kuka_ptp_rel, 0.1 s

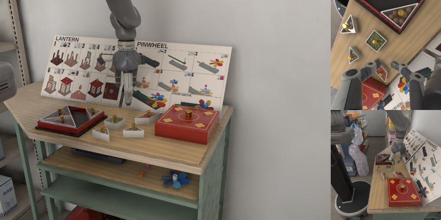R joints 46 42 23 106 -37 44 -42, 523 -241 106, -2 1 -100, 92 40 -2, 25, tips 0 -25 176, 30 125 157, 0 23 178, -30 124 157. Torso joints 910. Camera -474 -620 480, 90 21 -37, 23 -97 0

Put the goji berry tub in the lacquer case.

PTP_REL {A1 2.00, A2 1.26, A3 1.01, A4 -2.08, A5 -1.29, A6 1.19, A7 -7.44}
GRIP(25.6)
